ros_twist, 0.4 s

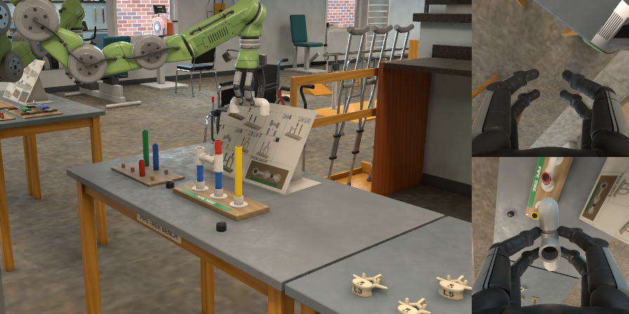R 599 -457 1188, 0 0 -100, 94 34 0, 21, tips 18 -19 146, 18 18 146, -18 18 145, -18 -19 146. L 507 463 1185, 0 -1 -100, -88 -47 0, 33, tips 18 25 146, 18 -25 147, -18 -24 147, -18 24 147. Base. Camera -544 -1696 1467, 64 73 -26, 75 -66 0

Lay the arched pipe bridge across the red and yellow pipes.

right_twist: {linear: {x: 0.000, y: -0.001, z: 0.000}, angular: {x: 0.00, y: 0.00, z: 0.00}}
right_gripper: {position: 0.006}
right_thumb: {thumb_x: 0.000, thumb_y: 0.000, thumb_z: 0.000}
right_index: {index_x: 0.000, index_y: 0.000, index_z: 0.000}
right_middle: {middle_x: 0.000, middle_y: 0.000, middle_z: 0.000}
right_ring: {ring_x: 0.000, ring_y: 0.000, ring_z: 0.000}
left_twist: {linear: {x: 0.000, y: -0.001, z: 0.000}, angular: {x: 0.00, y: 0.00, z: 0.00}}
left_gripper: {position: 0.033}
left_thumb: {thumb_x: 0.000, thumb_y: 0.000, thumb_z: 0.000}
left_index: {index_x: 0.000, index_y: 0.000, index_z: 0.000}
left_middle: {middle_x: 0.000, middle_y: 0.000, middle_z: 0.000}
left_ring: {ring_x: 0.000, ring_y: 0.000, ring_z: 0.000}
cmd_vel: {linear: {x: -0.024, y: 0.131}, angular: {z: -0.002}}
